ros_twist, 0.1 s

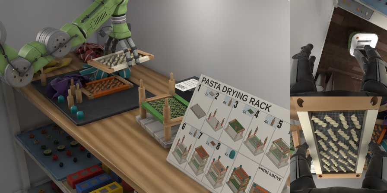R 591 -325 198, 0 0 -100, 26 97 0, 126, tips 18 -80 142, 18 80 143, -18 80 142, -18 -81 142. L 246 437 68, 0 0 -100, 0 -100 0, 126, tips 18 74 147, 18 -74 147, -18 -74 147, -18 74 147. Base. Camera -744 -1438 803, 73 55 -41, 58 -81 -5

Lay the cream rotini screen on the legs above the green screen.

right_twist: {linear: {x: -0.045, y: -0.134, z: 0.007}, angular: {x: 0.01, y: 0.01, z: 0.74}}
right_gripper: {position: 0.126}
right_thumb: {thumb_x: 0.000, thumb_y: 0.000, thumb_z: 0.000}
right_index: {index_x: 0.000, index_y: 0.000, index_z: 0.000}
right_middle: {middle_x: 0.000, middle_y: 0.000, middle_z: 0.000}
right_ring: {ring_x: 0.000, ring_y: 0.000, ring_z: 0.000}
left_twist: {linear: {x: 0.000, y: 0.000, z: 0.000}, angular: {x: 0.00, y: 0.00, z: 0.00}}
left_gripper: {position: 0.126}
left_thumb: {thumb_x: 0.000, thumb_y: 0.000, thumb_z: 0.000}
left_index: {index_x: 0.000, index_y: 0.000, index_z: 0.000}
left_middle: {middle_x: 0.000, middle_y: 0.000, middle_z: 0.000}
left_ring: {ring_x: 0.000, ring_y: 0.000, ring_z: 0.000}
cmd_vel: {linear: {x: 0.000, y: 0.000}, angular: {z: 0.00}}
